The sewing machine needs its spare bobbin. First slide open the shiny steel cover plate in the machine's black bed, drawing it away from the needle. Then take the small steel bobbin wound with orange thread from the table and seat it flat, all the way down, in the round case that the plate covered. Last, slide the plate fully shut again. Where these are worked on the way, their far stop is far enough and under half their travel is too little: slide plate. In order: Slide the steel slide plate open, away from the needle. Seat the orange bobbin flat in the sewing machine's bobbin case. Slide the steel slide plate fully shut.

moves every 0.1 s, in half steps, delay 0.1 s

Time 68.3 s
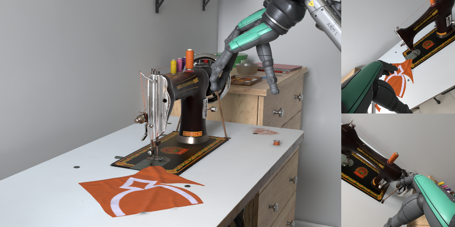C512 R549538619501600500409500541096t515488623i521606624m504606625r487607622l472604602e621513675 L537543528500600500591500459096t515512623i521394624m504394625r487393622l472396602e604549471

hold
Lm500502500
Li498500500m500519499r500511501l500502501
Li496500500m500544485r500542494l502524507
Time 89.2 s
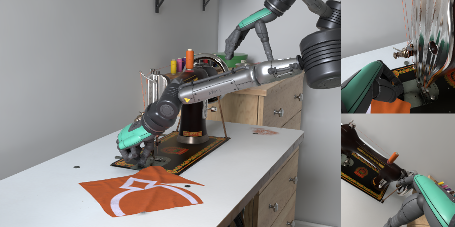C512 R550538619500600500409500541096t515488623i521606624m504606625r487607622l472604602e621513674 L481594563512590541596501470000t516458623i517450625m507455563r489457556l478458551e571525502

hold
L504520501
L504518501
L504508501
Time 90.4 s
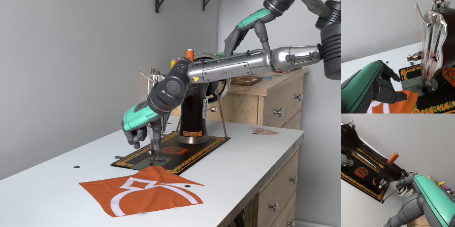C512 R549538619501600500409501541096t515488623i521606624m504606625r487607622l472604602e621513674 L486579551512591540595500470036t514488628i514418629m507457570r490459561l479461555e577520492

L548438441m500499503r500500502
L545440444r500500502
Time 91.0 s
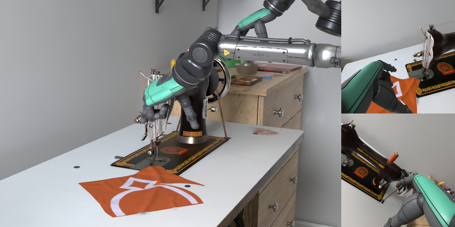C512 R549538619501600500409501541096t515488623i521606624m504606625r487607622l472604602e621513674 L498563535512591540595500470071t515512623i515394624m507457574r490459565l478461560e593523476

hold
hold
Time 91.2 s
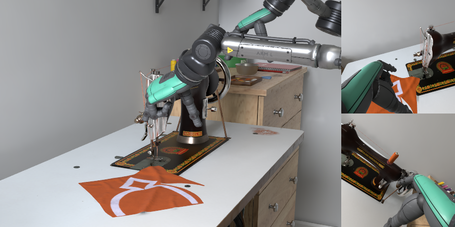C512 R549538619501600500409501541096t515488623i521606624m504606625r487607622l472604602e621513674 L499562534513591540595500470071t515512623i515394624m507457574r490459566l478461560e594524475

hold
hold
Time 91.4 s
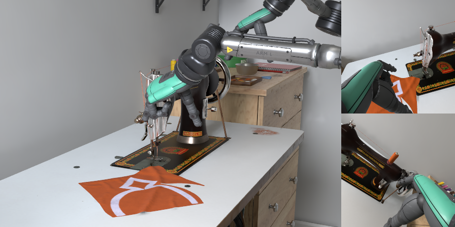C512 R549538619501600500409501541096t515488623i521606624m504606625r487607622l472604602e621513674 L499562534513591540595500470071t515512623i515394624m507457574r490459566l478461560e594524475

hold
hold
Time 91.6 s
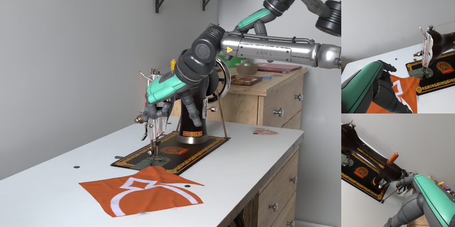C512 R549538619501600500409501541096t515488623i521606624m504606625r487607622l472604602e621513674 L499562534513591540595500470071t515512623i515394624m507457574r490459566l478461560e594524475

hold
hold
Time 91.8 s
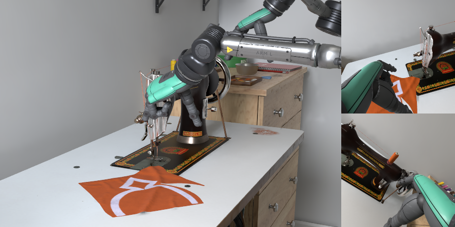C512 R549538619501600500409501541096t515488623i521606624m504606625r487607622l472604602e621513674 L499562534513591540595500470071t515512623i515394624m507457574r490459566l478461560e594524475

hold
hold
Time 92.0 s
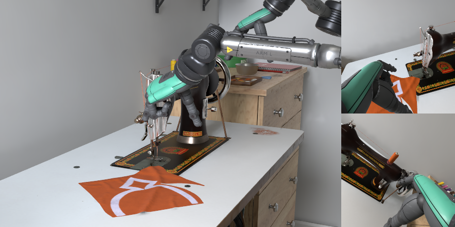C512 R549538619501600500409501541096t515488623i521606624m504606625r487607622l472604602e621513674 L499562534513591540595500470071t515512623i515394624m507457574r490459566l478461560e594524475

done
